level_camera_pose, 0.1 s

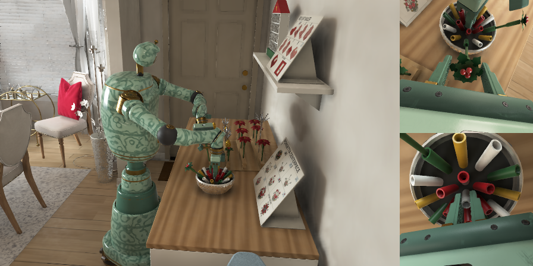R 97 787 1503, 0 100 0, 12 0 99, 15. L 49 692 1672, 19 72 -66, -96 0 -28, 55. Base. Camera 1691, 1 35 94, 100 -2 0
R524697626500600500512500599015 L512673668519572434404500472055 B500500500

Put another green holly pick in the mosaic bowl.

R524697626500600501512499599000 L512674667519572433404500472052
